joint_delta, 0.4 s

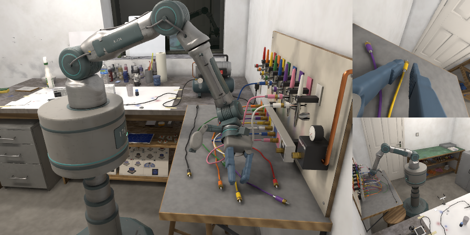R joints 10 63 90 96 -57 138, 614 -315 894, 2 -85 -53, -98 -11 14, 19. Torso joints 266. Base. Camera 545 -966 1363, -14 91 -38, 99 13 -4

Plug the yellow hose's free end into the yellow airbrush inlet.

R514509493478511503499 B500500500
